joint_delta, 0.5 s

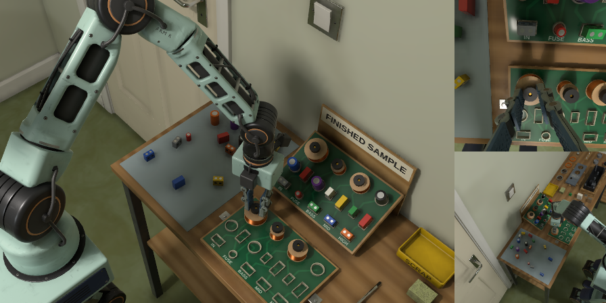R joints -14 47 -37 112 47 36 108, 465 -121 63, 1 0 -100, 30 -95 0, 25. Torso joints 391. Base. Camera -57 -614 1131, 42 48 -77, 74 -67 -1

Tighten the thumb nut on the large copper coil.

R471520461495537528659475 B500500500
